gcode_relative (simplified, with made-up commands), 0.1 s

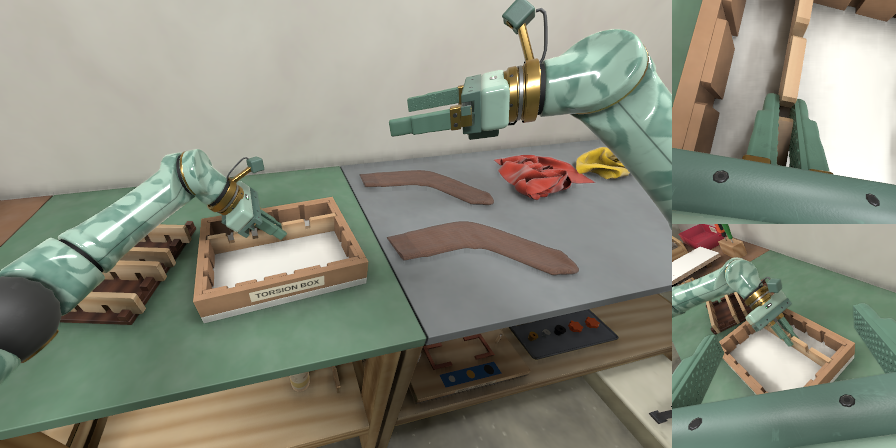R 613 -128 851, 40 87 -29, 91 -42 -2, 110. L 686 97 584, 17 -62 -77, -97 -25 -1, 10. Base. Head -3 38. Camera 197 -4 981, 79 -4 -62, -5 -100 0

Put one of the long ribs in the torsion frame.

T2 G91 G1 X0.0 Y0.0 Z0.0 A0.0 B0.0 C0.0 S0.1
